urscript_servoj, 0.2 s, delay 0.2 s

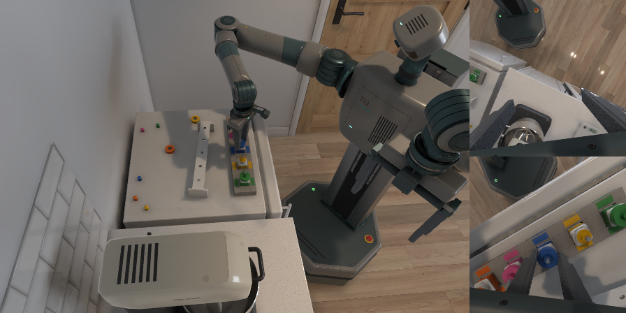R joints 93 71 -95 137 -91 88 -41, 410 -339 931, 0 0 -100, 95 30 0, 38. L joints 146 32 -115 82 -46 106 -135, 538 234 1351, 0 0 -100, 0 100 0, 128. Torso joints 679. Base. Camera 993 278 1940, -41 -45 -79, -77 64 3
servoj([1.6304, 1.2360, -1.6522, 2.3953, -1.5801, 1.5389, -0.7147]) # right
rq_move(179) # right
servoj([2.5474, 0.5658, -1.9996, 1.4286, -0.8061, 1.8427, -2.3520]) # left
rq_move(0) # left
set_torso([0.679])
set_base([0.000, 0.000, 0.0000])

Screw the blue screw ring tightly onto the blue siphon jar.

servoj([1.6258, 1.2348, -1.6499, 2.3922, -1.5797, 1.5403, 0.3065]) # right
rq_move(191) # right
servoj([2.5496, 0.5643, -2.0048, 1.4274, -0.8036, 1.8404, -2.3550]) # left
set_base([0.000, 0.000, 0.0003])
